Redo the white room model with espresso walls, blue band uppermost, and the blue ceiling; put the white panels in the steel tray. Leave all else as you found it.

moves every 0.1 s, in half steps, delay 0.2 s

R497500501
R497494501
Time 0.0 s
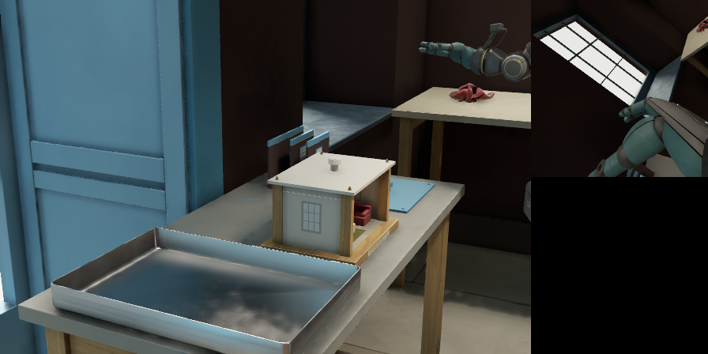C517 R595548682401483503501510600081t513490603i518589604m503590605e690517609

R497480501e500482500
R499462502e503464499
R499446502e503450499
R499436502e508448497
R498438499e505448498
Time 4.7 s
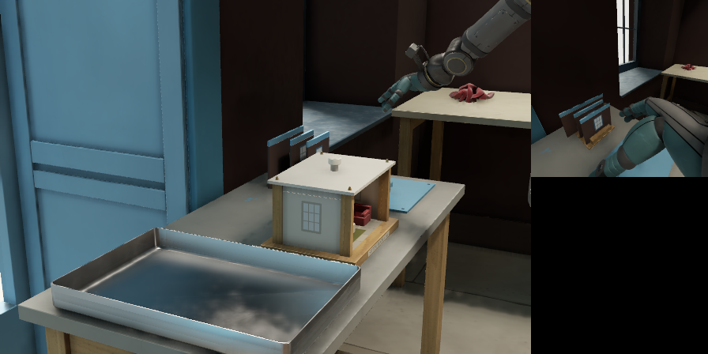C517 R563577643429569508512500599081t513490603i518589604m503590605e632503560

B514570474
B514569475
B514567476
B513564477
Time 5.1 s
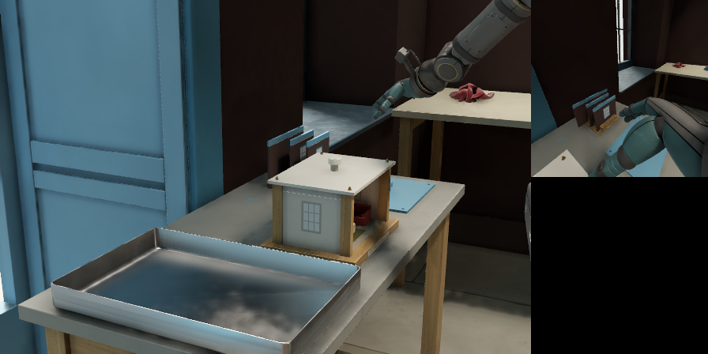C517 R556577626429569513518500598081t513490603i518589604m503590605e619503535

B512560478
B511554480
B510548482
B508541485
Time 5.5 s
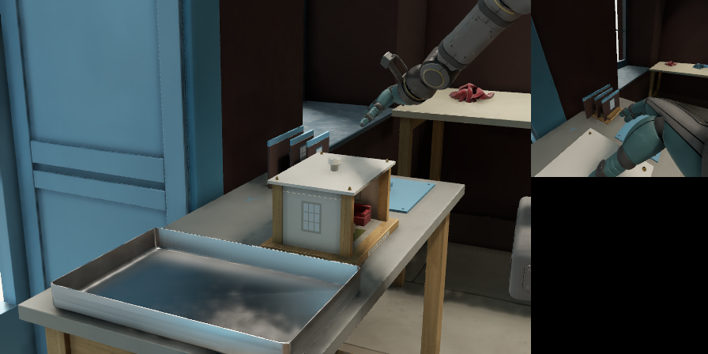C517 R547577606431569519526500597081t513490603i518589604m503590605e604503513

B506534488
B505525491
B504517494
B502508497
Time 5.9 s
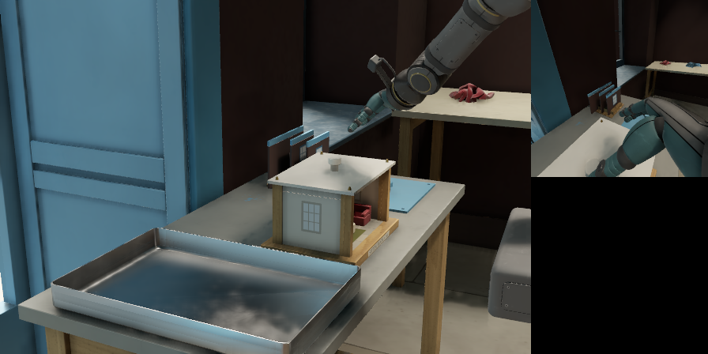C517 R541577595432569522531500595081t513490603i518589604m503590605e594503500

hold
hold
hold
hold
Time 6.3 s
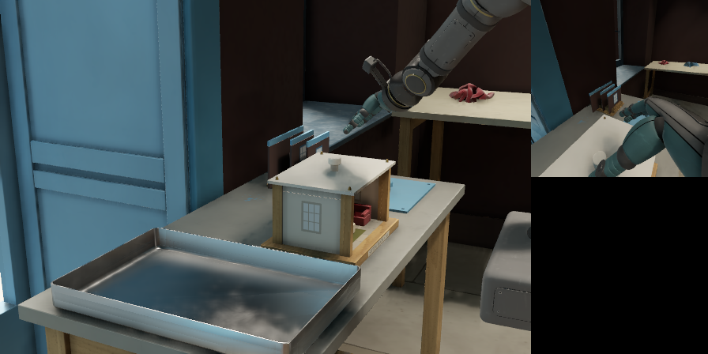C517 R539577592432569523532500595081t513490603i518589604m503590605e591503497

R495508502497500492500t500504501i500497501m500496500
R489516504494500484500t500509501i500491501m500491500
R483528508491500473500t500511501i500489501m500488500
R478538509489498466500t500513500i500488500m500488500
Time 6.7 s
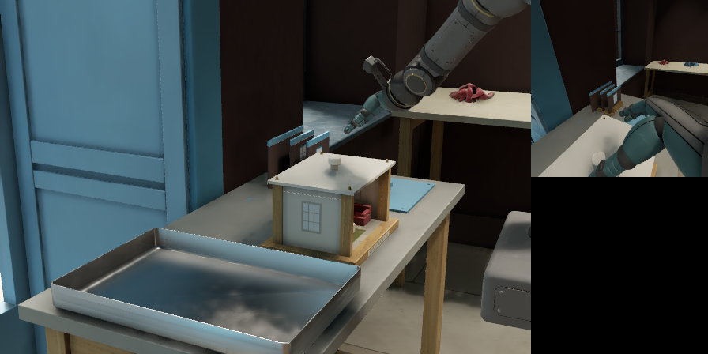C517 R539577592432570523532500595081t513490604i518589604m503589605e591503497

R474544512488498461500t500511500i500490500m500488500
R472546511487498458500t500511500i500489500m500488500
R472544511487498458500t500505500i500498500m500498500
R476542509487498463500t501514498i500492499m500497499
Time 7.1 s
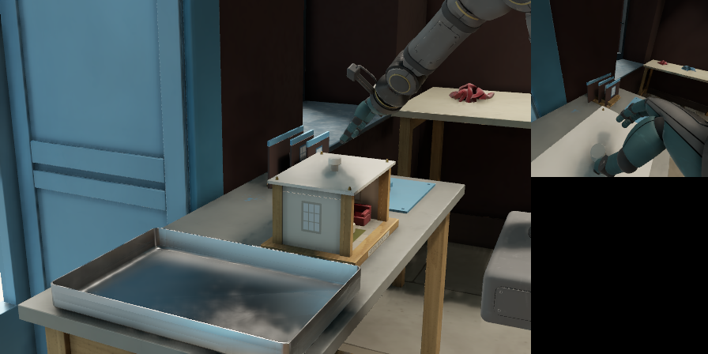C517 R537583593445582518531500595057t513505605i518574606m503574605e586505500

R479536508491500472500t500503500i500497500m500496500
R484532506493500481500t500507499i500494499
R487530505t501516497i500488498m500491499
R489528504t500501500i500498500m500499500
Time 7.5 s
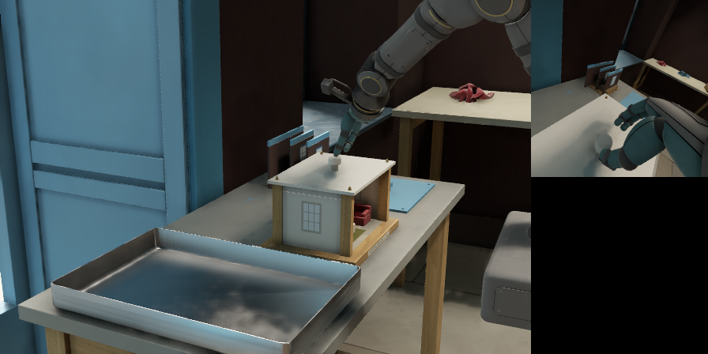C517 R533590595464592512530500595038t513516604i518566605m503568605e579509505

R492520503t499494501i500503501
R496512503t499489502
hold
Rt500498500
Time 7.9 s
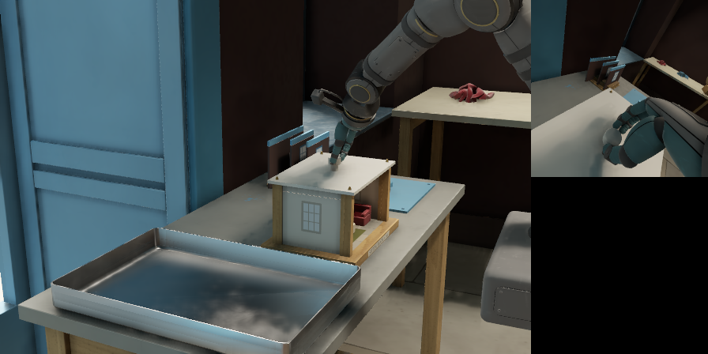C517 R531595595468594510531500595031t513519604i518562605m503564605e575511506

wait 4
R499498502
hold
hold
hold
R501498503
R500498504t500503500i500497500m500497500
Rt500505500i500494500m500495500
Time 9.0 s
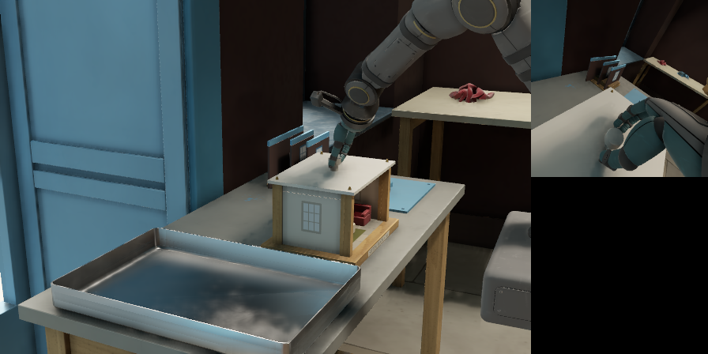C517 R531595595467594510530500595038t512514604i518564606m503565605e575512506

Rt500505500
Rt500505500i500494500m500495500
Rt500504500i500494500m500495500
Rt500504500i500494500m500495500
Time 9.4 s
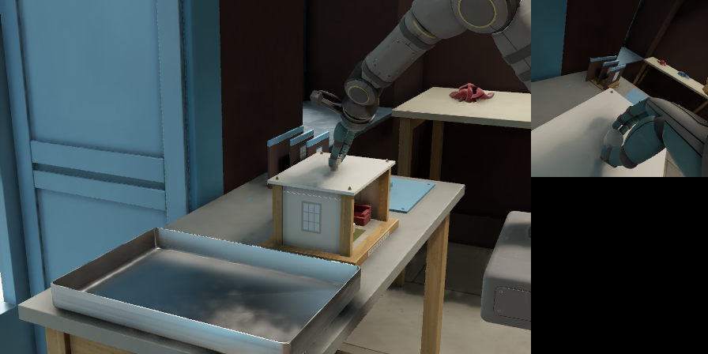C517 R531595596467594510530500595029t513518604i518559606m504560605e575512507

Rt500504500i500494500m500495500
Rt500499500i500499500m500495500
Rt500501500i500497499m500499500
Rt501508498i500494498m500499499
Rt501515496i499490497m500498498
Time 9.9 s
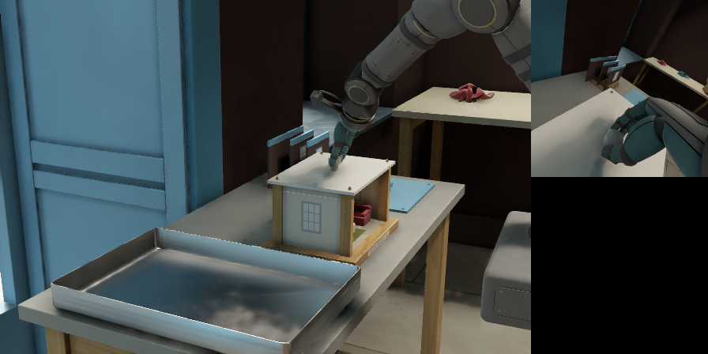C517 R531595596467594510531500595022t513520605i518554606m503554606e575512507

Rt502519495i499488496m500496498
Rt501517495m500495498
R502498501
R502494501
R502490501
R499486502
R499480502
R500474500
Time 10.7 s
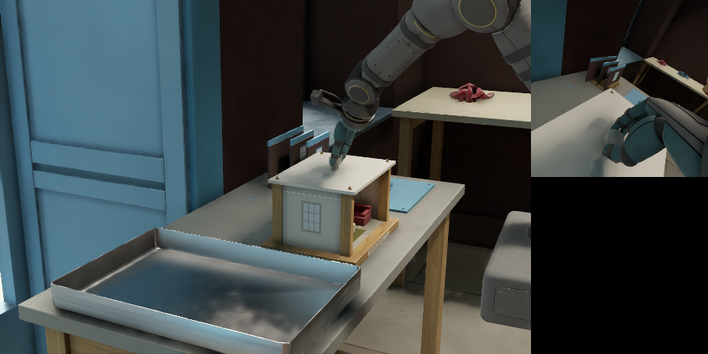C517 R531594596468594510530500595019t512522604i518553605m503554605e575512507

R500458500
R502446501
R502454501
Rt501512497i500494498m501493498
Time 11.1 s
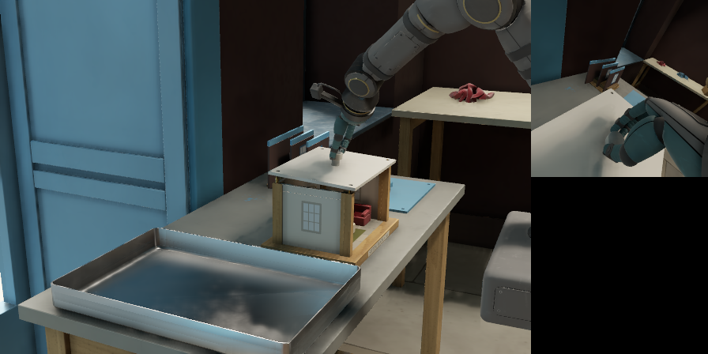C517 R531590596468594510530500595017t512523604i517551605m503554605e577510506

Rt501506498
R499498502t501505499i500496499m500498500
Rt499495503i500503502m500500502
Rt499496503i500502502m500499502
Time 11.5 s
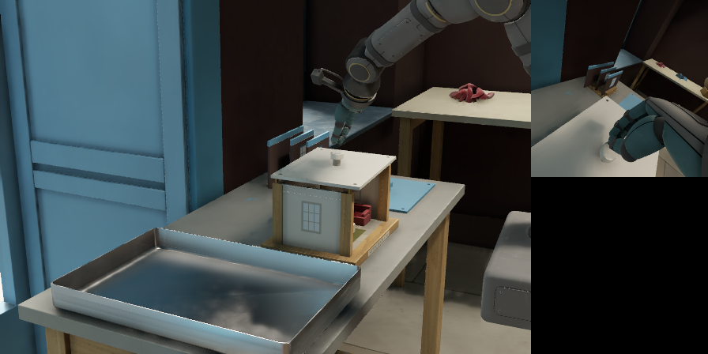C517 R531585596467594510530500595000t513535601i517543603m504548603e580508506

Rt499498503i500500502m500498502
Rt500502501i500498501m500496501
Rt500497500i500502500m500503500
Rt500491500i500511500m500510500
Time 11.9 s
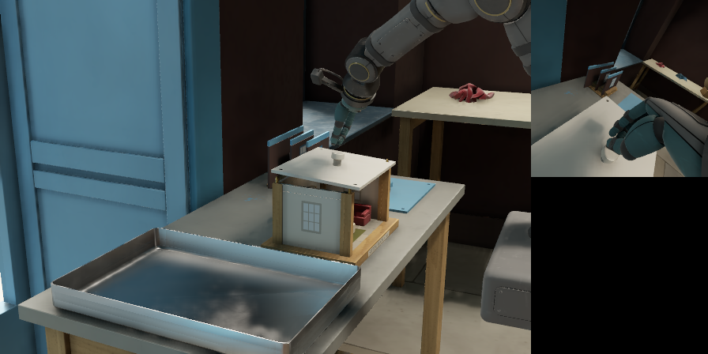C517 R531585596467594510530500595003t512531604i517546605m504547605e580508506

Rt500485500i500516500m500516500
Rt500484500i500517500
Ri500512500m500510500
hold
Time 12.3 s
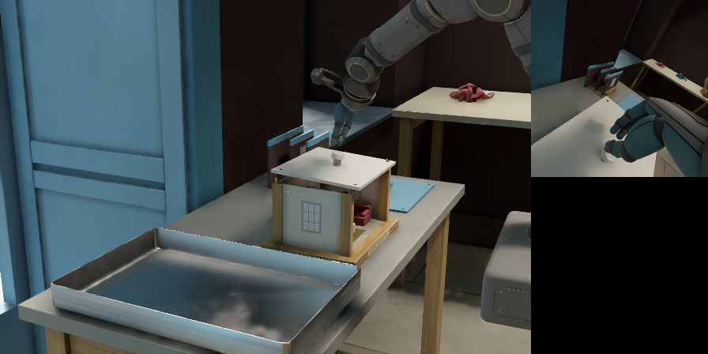C517 R531585596467594510530500595017t512525605i517553605m504555605e580508506

hold
hold
hold
R503506499499498493500
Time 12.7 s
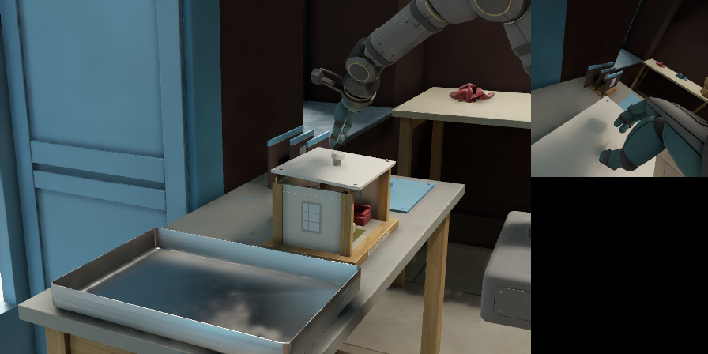C517 R531585596467594510530500595039t512514604i517565605m504565606e580508506

R504514497495496487500
R504520495494494480500
R504524495492494479500
R505528498495496482500
R504532497
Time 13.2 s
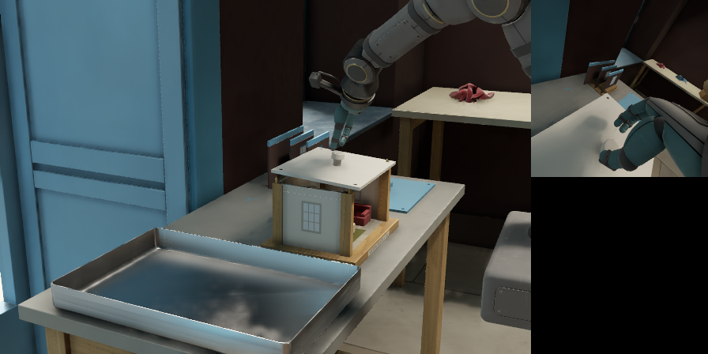C517 R532586595473596508529500596039t512514604i517565605m504565606e579509507

R503526499
hold
hold
Rt500503500i500498500m500497500
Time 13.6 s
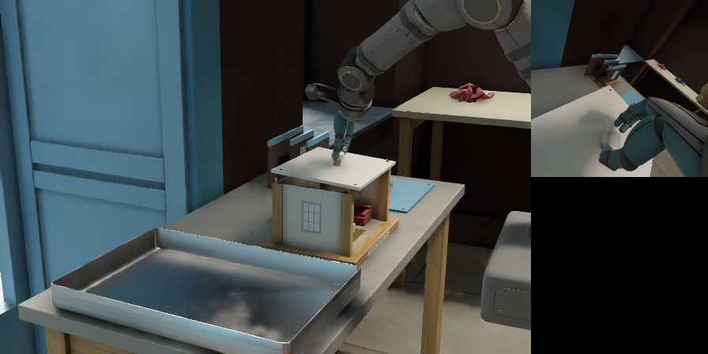C517 R532591595480598506527500596039t512514604i517565605m504565606e576511507

Rt500506500i500495500m500495500
Rm500495500
Rt500505500i500495500m500494500
Rt500504500i500495500m500494500
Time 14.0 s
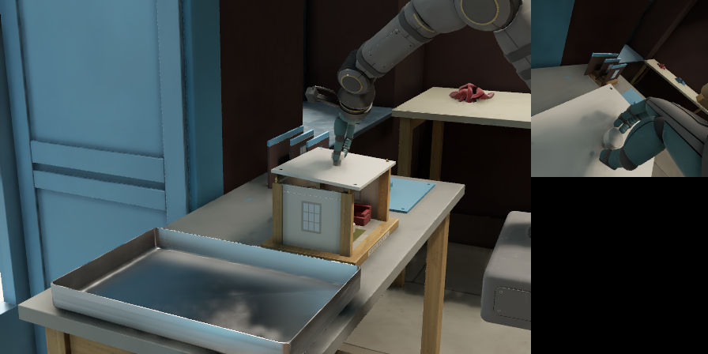C517 R533592594480598506527500596034t512516604i517563605m504562606e576511507

Rt500504500i500495500m500494500
Rt500499500i500495500m500494500
Ri500495500m500494500
Rt500502499i500499499m500499499
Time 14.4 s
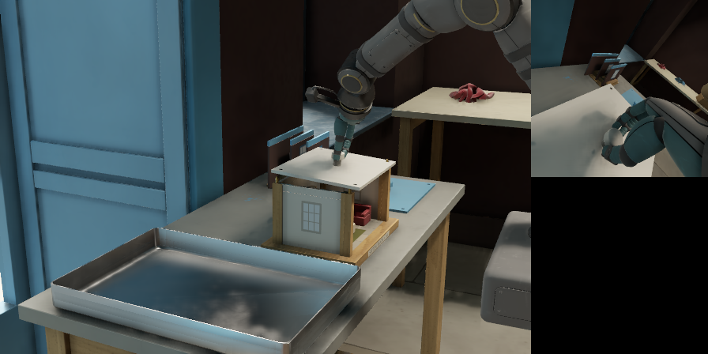C517 R533592594480598506527500596023t512521605i517557605m504555606e576511507

Rt501511498i500496499m500499499
Rt502517496i500494498m500498498
Rt502518495i500491497m500495498
Rt501514497
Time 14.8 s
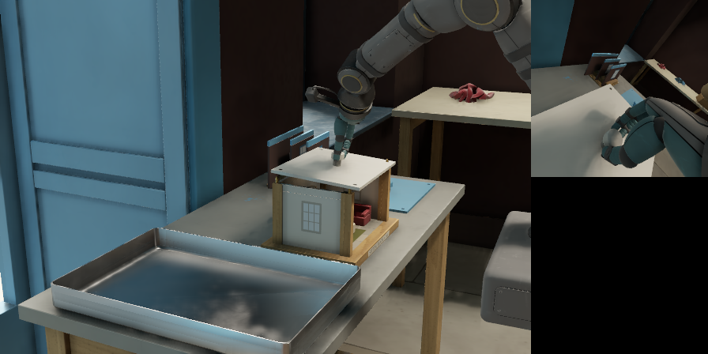C517 R533592594480598506527500596022t513519604i517554605m504553606e576511507

R499496502t501511497i500493498
R499494502
R499490502i499493498
R500486500
R500482500
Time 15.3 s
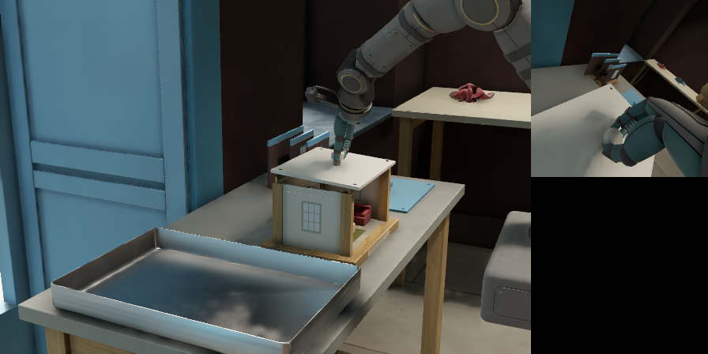C517 R532592594480598506527500596019t513522604i518555605m503553605e576511507

R500476500
R502460501
R502446501t500513497i500492498
R502452501t501515496i500491497
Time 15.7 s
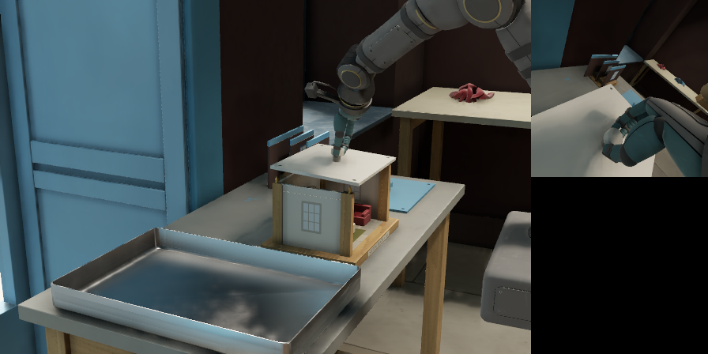C517 R532590594480598506527500596019t513522604i518555605m503553605e577510507

Rt501516495i500490497m500494498
R499486502
Ri499490497
hold
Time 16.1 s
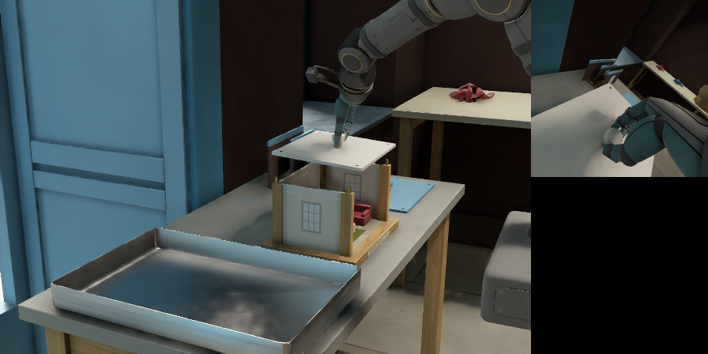C517 R533582594480598506527500596019t513523604i518554605m503553605e580508507

hold
R489500477
R476498453
R459498419499502497500
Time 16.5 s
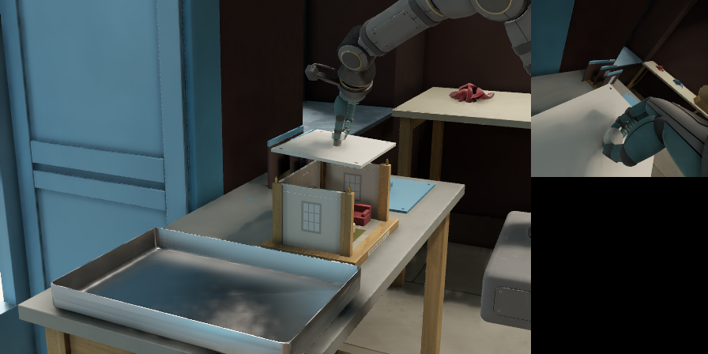C517 R532582595480598506527500596018t513523604i518555605m503553605e580508507

R450496396500502496500
R439498380500502496500
R437496375501502494500
R435496372
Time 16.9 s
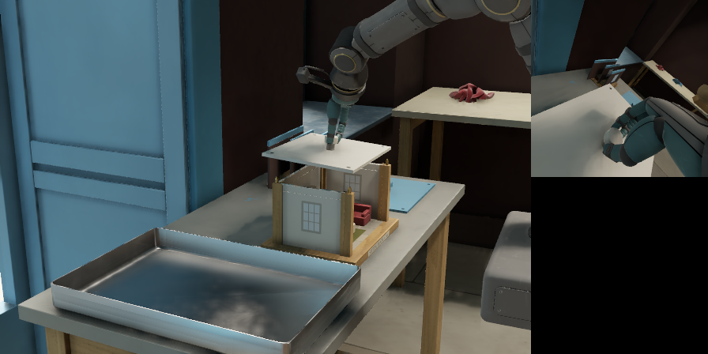C517 R528582586481598506528500596018t513523604i518555605m503553605e580508501

R436496370500504496500
R436498370500504496500
R436498370500504496500
R436498370500502496500
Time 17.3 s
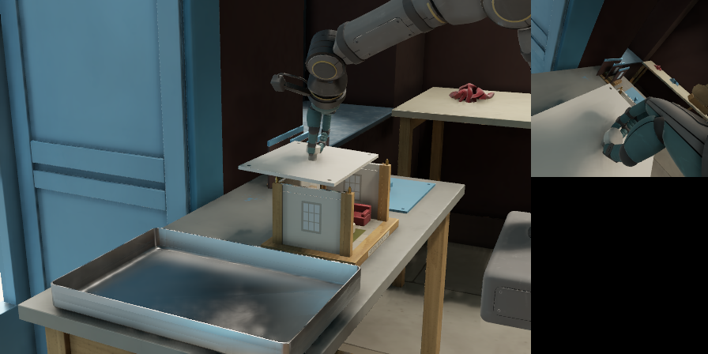C517 R517581563484598507529498596018t513523604i518555605m503553605e580509492

R436498370498502495500
R437502372498502495500
R437512375499502493500
R443538387
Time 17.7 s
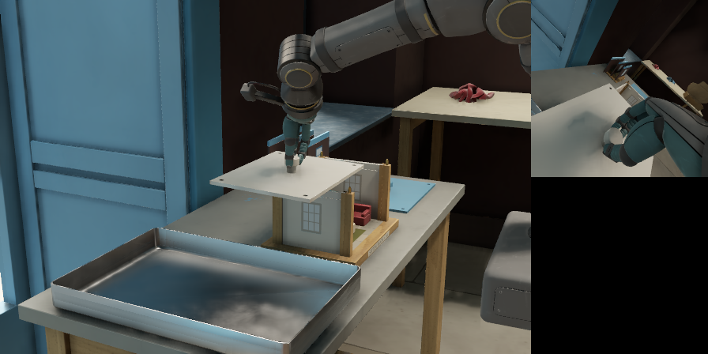C517 R506581542487599507531497595018t513523604i518555605m503553605e577514485

R451570402
R464602427
R476622453
R487630472
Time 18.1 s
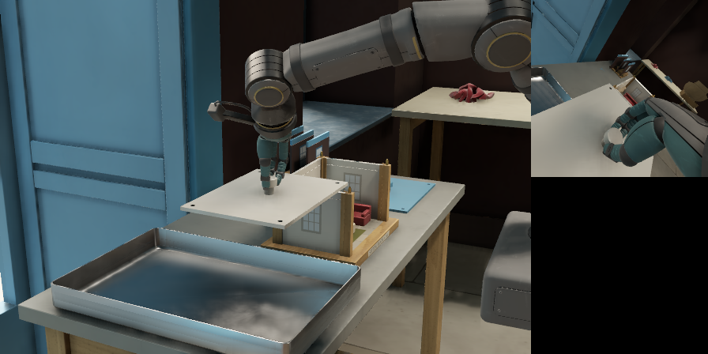C517 R496586523490599507532496595018t513523604i518555605m503553605e570523479

R492630483
R495626491
R497616496500500500500
R500598500
